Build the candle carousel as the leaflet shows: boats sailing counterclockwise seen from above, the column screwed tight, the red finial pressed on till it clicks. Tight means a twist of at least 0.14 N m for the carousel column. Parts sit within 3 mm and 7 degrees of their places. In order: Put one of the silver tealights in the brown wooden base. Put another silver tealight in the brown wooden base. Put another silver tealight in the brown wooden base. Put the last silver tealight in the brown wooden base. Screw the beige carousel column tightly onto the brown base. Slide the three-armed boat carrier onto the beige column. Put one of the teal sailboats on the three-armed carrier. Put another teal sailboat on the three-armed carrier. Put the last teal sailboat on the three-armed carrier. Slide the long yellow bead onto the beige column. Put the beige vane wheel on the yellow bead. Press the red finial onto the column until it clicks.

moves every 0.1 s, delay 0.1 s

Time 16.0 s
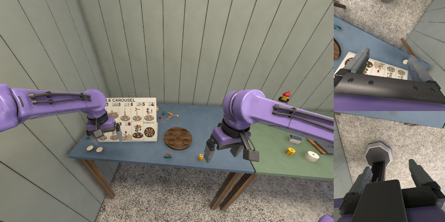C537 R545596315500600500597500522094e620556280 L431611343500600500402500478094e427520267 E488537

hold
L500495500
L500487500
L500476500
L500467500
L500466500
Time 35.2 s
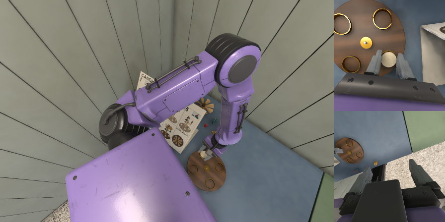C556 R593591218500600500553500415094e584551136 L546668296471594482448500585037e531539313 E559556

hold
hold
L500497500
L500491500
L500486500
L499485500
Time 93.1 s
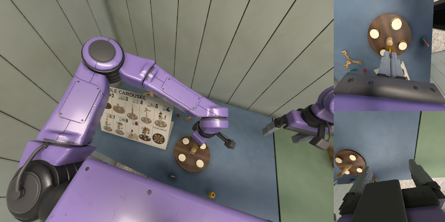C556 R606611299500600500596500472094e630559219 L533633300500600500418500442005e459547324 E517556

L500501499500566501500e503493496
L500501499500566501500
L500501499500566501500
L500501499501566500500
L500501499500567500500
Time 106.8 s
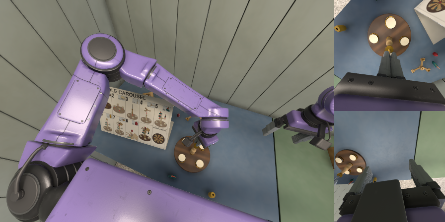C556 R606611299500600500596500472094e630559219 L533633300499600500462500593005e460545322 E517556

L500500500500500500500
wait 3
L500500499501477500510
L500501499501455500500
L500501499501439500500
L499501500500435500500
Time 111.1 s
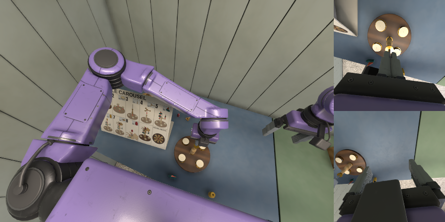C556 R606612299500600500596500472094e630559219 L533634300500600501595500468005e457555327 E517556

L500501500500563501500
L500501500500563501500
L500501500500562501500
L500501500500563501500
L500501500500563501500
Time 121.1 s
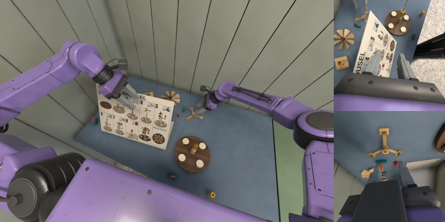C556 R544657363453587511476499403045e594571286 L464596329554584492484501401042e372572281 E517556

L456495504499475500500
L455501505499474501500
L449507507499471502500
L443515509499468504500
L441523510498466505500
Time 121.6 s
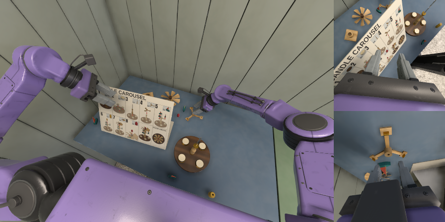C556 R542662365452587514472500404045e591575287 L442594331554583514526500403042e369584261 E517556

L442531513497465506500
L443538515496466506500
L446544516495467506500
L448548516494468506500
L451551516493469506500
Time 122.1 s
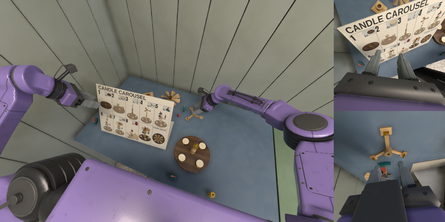C556 R542662365452587514472500404045e592575287 L417607337536587533570499428042e371590245 E517556

L453553517493470506500
L455555517493470505500e498495503
L456555516492471505500e497496509
L457555516492471504500e496496514
L458555515492472503500e497499520
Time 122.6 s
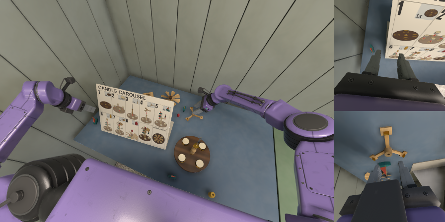C556 R542662365452587514471500404045e592574287 L397630344514593534594499466042e372589243 E517556

L462556513493475502500
L468555511494479502500
L479548507496486502500
L489539503
R500500500 L496524501499497501500
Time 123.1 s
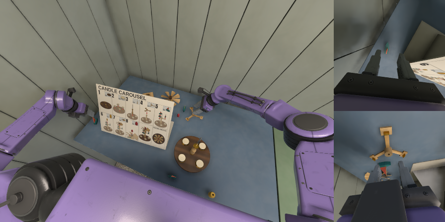C556 R542662365452587514471500404045e592575287 L382654349501596526600499501042e371590252 E517556

hold
hold
hold
hold
R498507500
R496514499
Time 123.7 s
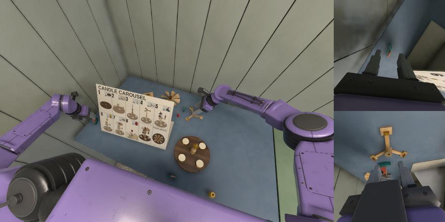C556 R542662365452587514472500404045e591575287 L381660349499597525600500504042e371591254 E517556

R496521499
R497524499
R499523500
R500519500
R500512500
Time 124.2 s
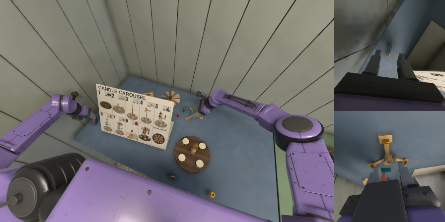C556 R541670365452587514472500404045e589580288 L381660349499597525600500504042e371591254 E517556

hold
hold
R500500500500500500469
hold
hold
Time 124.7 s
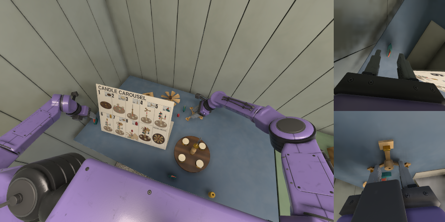C556 R541673365452587514472500404043e587583288 L381660349499597525600500504042e371591254 E517556

hold
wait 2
R501488498500499500504
R502475494500497500500
R507463480501491500500e528470489
R511459464500484500500e537467481 L500500499
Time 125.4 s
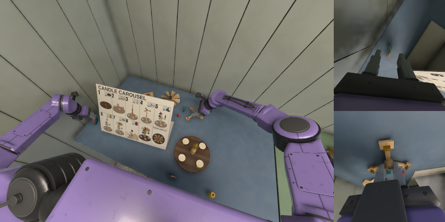C556 R541670364452587514473500404021e589579287 L381660349499597525600500504042e371591253 E517556

R515456452500479500500
R516455448499477500500
R514455447499476500500
R511455448498476500500e528474472
R505455448498476500500
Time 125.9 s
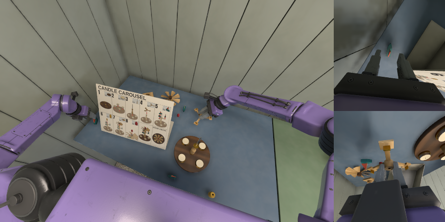C556 R547651346450587501500502400021e605564278 L381660349499597525600500504042e370591254 E517556

R500455449498476500500
R493454450499475500500
R488454451499475500500e509478481
R482455451499475500500
R477455452499476500500
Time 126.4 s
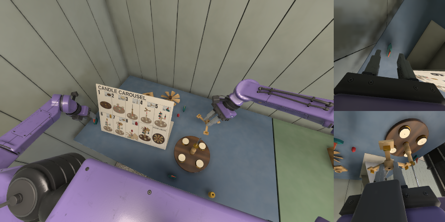C556 R546631324453587483535501406021e613553266 L381660349499597525600500504042e370591254 E517556

R475455454499477500500
R475459456498478500500e495480495
R480472465498482500500e496488498
R486487475499487500500
R493497487499493500500
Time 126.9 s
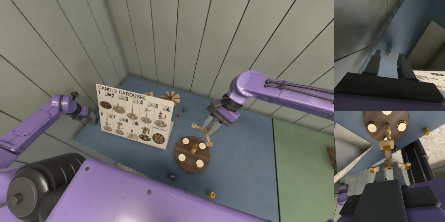C556 R537613305462587469564500423021e613544262 L381660349499597525600500504042e371591254 E517556

hold
hold
hold
hold
R498500499
R496501498
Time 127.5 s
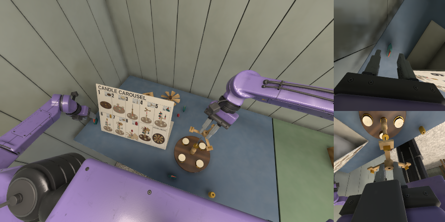C556 R535612301464587466568500427021e612543263 L381660349499597525600500504042e371591253 E517556

R495501497
R494501496
R494501496
R494502496
R495502497
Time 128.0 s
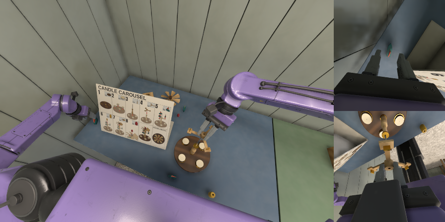C556 R532612300464587466568500427021e612543263 L381660349499597525600500504042e371591253 E517556

R496503497
R498504498
R499506499
R499506500
R500506500
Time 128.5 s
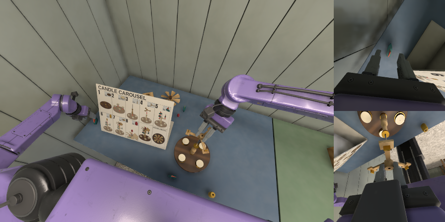C556 R531614299464587466568500427021e611543264 L381660349499597525600500504042e371591253 E517556

R500500500
hold
hold
hold
hold
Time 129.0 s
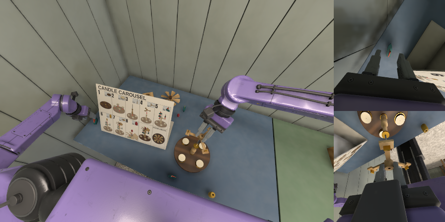C556 R531615299464587466568500427021e611543264 L381660349499597525600500504042e371591253 E517556

hold
hold
R500501500
R500503500
R500504500
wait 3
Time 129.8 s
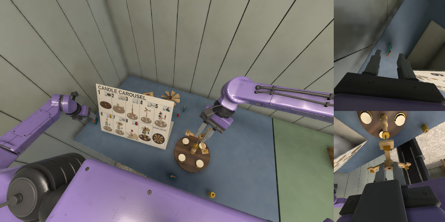C556 R531616299464587466568500427021e611543264 L381660349499597525600500504042e371591253 E517556

R499511500
R499523500
R499534500
R500539500e500518510
R499541500e501522510
R499540500
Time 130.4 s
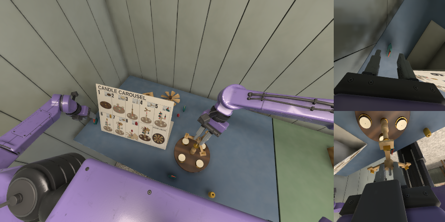C556 R531625299464587465569499427021e610547267 L381660349499597525600500504042e370591253 E517556

R500535500
R500528500
R499517500
hold
hold
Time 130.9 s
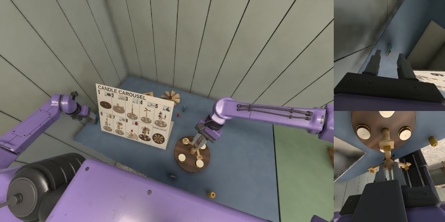C556 R531639299464587465568500427021e610554271 L381659349499597525600500504042e371591253 E517556

hold
R499500500500500500517
hold
hold
hold
hold
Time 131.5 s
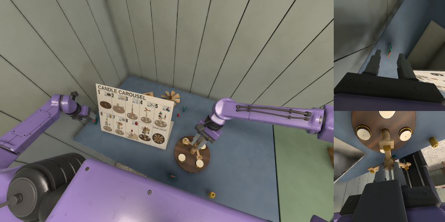C556 R531640299464587466568500427037e609554271 L381659349499597525600500504042e370591253 E517556

hold
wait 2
R500489499500498500500
R499479497501495500500e501491496
R494475491502485499500e495488501
R489479483502475498500e486490510
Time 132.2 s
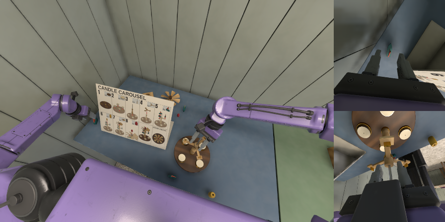C556 R531637298464587465570500429038e609553271 L381659349499597525600500504042e371591253 E517556

R486485479503467498500e479490516
R484488479503464498500e476491518
R485490479504463498500e474492518
R485492480504463498500e474493518
R486495480504464499500e474495517
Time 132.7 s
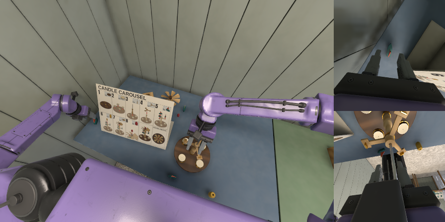C556 R525630290485589458595500467038e602548276 L381660349499597525600500504042e371591253 E517556

R486499481504464500500e473498517
R487504482504463500500e474501516
R487507484504463501500e473504516
R487510485504464501500e474507515
R487512485504464502500e474508514
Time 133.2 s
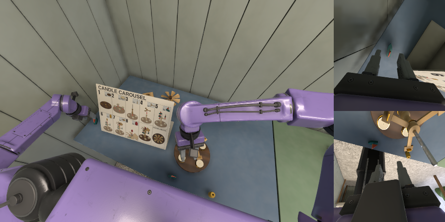C556 R519630282509592462597500523038e590548284 L381660349499597525600500504042e371591253 E517556

R487516485504464502500e474512514
R486518486504464503500e475515514
R486520487503464503500e475517513
R486521487503464503500e476520512
R486524487503464503500e476523511
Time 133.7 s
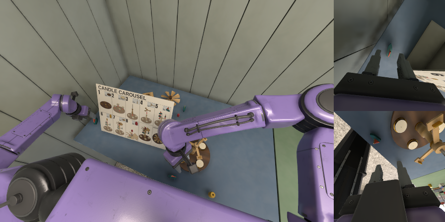C556 R513637276523595477570500571038e578553290 L381660349499597525600500504042e371591253 E517556

R486527488503464504500e479526510
R487535488502467504500e480530509
R489542490501472504500e482534507
R492541493501482502500e486533504 Le500501500
R496534497501491501500
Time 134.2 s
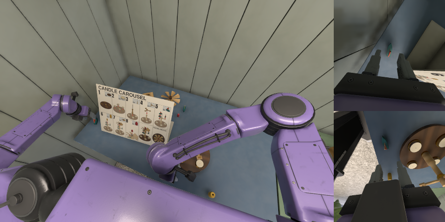C556 R508651271526596493525500597038e568566294 L381660349499597525600500504042e371591254 E517556

R499521499500497501500
R500509500500499501500
hold
hold
hold
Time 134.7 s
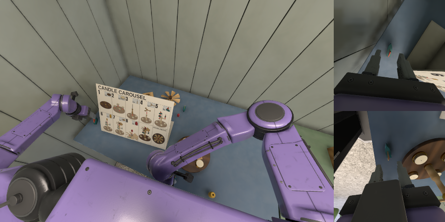C556 R506659270525597496517500599038e566572294 L381659349499597525600500504042e371591253 E517556

R500510500
R499521500
R499530500e494522499
R500532500e496525498
R500530500
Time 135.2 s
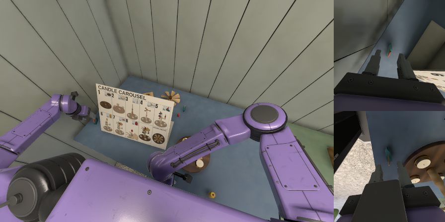C556 R506665270525597495517500598038e565576294 L381659349499597525600500504042e371591253 E517556

R500526500
R500516500
R500507500
hold
R500500500500500500472
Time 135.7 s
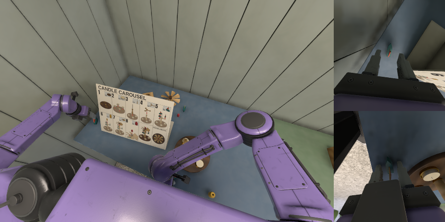C556 R506675270525597495517500599038e564583294 L381660349499597525600500504042e371591253 E517556

hold
R500500500
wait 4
R500500500500500500494
hold
hold
R500489500
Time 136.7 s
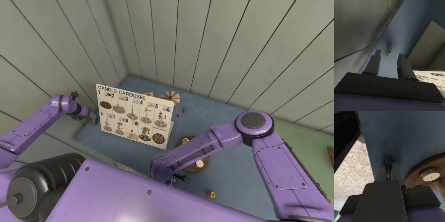C556 R506675270525597495517500599015e563583294 L381660349499597525600500504042e371591253 E517556

R501476500e506484502
R501459503500501500500e508474502
R502448506500503500500e511465502
R503443513500505500500e514461499
R504442520500508499500e517459497
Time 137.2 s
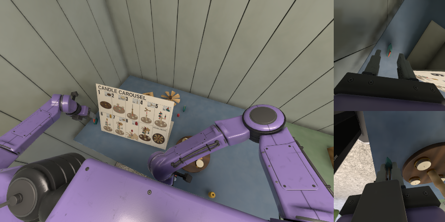C556 R506663271525597495519500598015e566575294 L381659349499597525600500504042e371591253 E517556

R506446527499511499500e519462494
R507451532499513499500e519468493
R507461533500513500500
R507470532500512500500
R511474534500514500500
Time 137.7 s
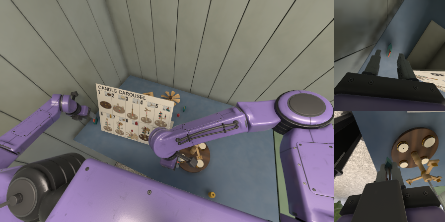C556 R509640282524597491534500594015e575559292 L381660349499597525600500504042e371591253 E517556

R516474539500516500500e518485491
R524477541500519500500e524487489
R533483541500521500500e527492488
R542492537500521499500e532496486
R549500532500521499500e535502484
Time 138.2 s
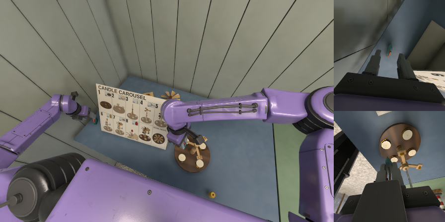C556 R517630299521597485556500583015e584553288 L381660349499597525600500504042e371591253 E517556

R553507526500520499500
R552511522500518500500
R541515516500513500500
R526517510500508500500
R512513504
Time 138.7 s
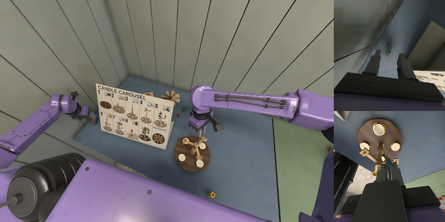C556 R538632311516597480577501563015e598555281 L381659349499597526600500504042e370591253 E517556

R504506502
hold
hold
hold
R501500499
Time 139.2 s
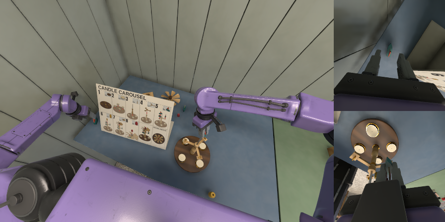C556 R541636312515597479579500561015e600556280 L381659349499597525600500504042e371591253 E517556

R502501498500501500500
R503501496e504504498
R503502495
R504502495
R504502495
